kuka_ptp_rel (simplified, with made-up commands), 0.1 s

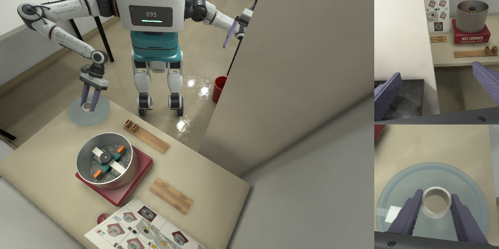R joints 100 59 -122 129 -146 83 114, 486 -340 848, 60 -37 -71, -52 -85 0, 49. L joints -5 66 60 119 -74 91 -5, 394 392 1137, 72 -46 -52, -50 -86 6, 128. Torso joints 301. Base. Camera 1035 78 1627, -48 10 -87, 6 99 8

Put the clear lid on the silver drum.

R: PTP_REL {A1 2.83, A2 0.93, A3 2.20, A4 0.82, A5 3.84, A6 1.47, A7 -2.71}
R: GRIP(39.4)
L: PTP_REL {A1 -0.01, A2 -0.05, A3 -0.01, A4 0.04, A5 -0.03, A6 0.00, A7 -0.01}
